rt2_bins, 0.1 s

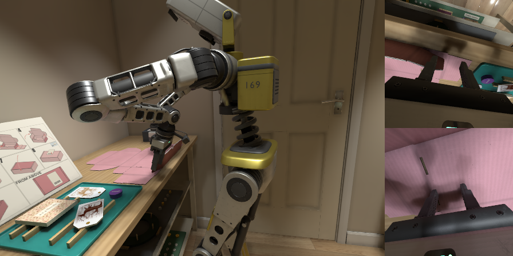R 469 -52 815, 0 0 -100, -30 95 0, 50. L 285 170 855, 32 10 -94, -31 95 0, 50. Base. Camera -211 703 1141, 50 -84 -20, -86 -50 -6

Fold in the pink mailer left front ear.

0 128 128 128 128 128 128 139 137 125 130 128 128 128 139 128 128 128
